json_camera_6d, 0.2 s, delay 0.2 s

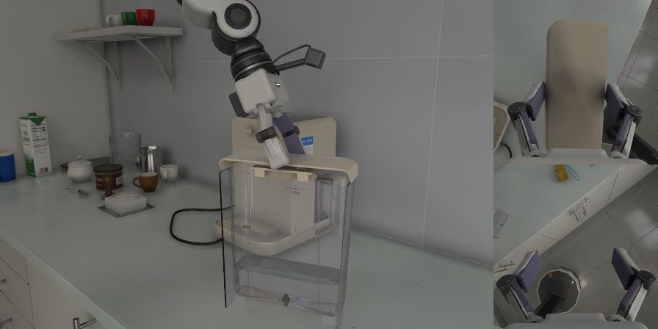R -41 -135 -36, 54 75 37, 19 32 -93, 96. L 64 -6 638, 38 92 -8, -40 9 -91, 82. Camera 403, -1 -97 -23
{"right": {"position": [-0.041, -0.135, -0.036], "rotation": [0.818, -0.574, -0.032, 0.190, 0.323, -0.927], "gripper": 0.096}, "left": {"position": [0.064, -0.006, 0.638], "rotation": [0.835, -0.373, -0.406, -0.403, 0.090, -0.911], "gripper": 0.082}}

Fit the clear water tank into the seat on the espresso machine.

{"right": {"position": [-0.043, -0.135, -0.037], "rotation": [0.817, -0.576, -0.034, 0.190, 0.325, -0.927], "gripper": 0.096}, "left": {"position": [0.062, -0.029, 0.632], "rotation": [0.832, -0.379, -0.406, -0.403, 0.090, -0.911], "gripper": 0.073}}
